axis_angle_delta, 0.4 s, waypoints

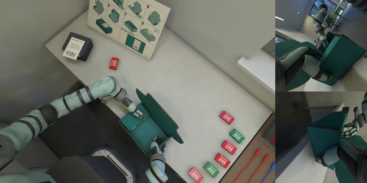R 447 -109 19, 67 -23 -71, 21 97 -11, 5, tips 13 32 102, 18 49 104, 3 50 104. L 470 80 55, 22 -42 -88, 10 91 -41, 60, tips 13 -3 104, 18 -77 105, 3 -75 105. Base. Camera 320 -52 1058, 22 19 -96, 68 -73 1

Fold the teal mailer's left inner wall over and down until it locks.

right position: 0.1 -0.1 -0.8; rotation: -0.51 -0.84 -0.17 2.1; gripper: 0.0; thumb: 0.2 1.6 -0.7; index: -0.1 -1.2 -0.5; middle: 0.0 -0.5 -0.3
left position: 0.1 0.1 -0.8; rotation: 0.99 -0.12 0.01 5.8; gripper: 4.6; thumb: 0.0 -0.9 0.0; index: 0.0 0.6 0.0; middle: 0.0 0.4 0.0
base: 0.0 0.0 0.0
